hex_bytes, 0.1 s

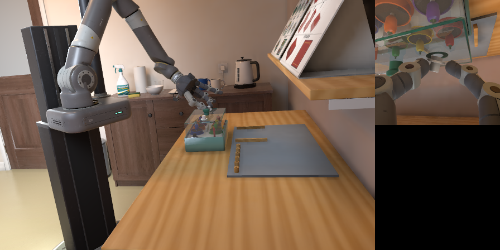R 60 277 1340, 64 69 -34, 54 -9 84, 22, tips 0 -24 176, 30 120 161, 0 22 179, -30 121 161. Base. Camera 422, -2 26 97, 100 9 0

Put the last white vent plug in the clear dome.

80080080081187E7FEDB080080080080080B7EE80080080080080C7ED800800800
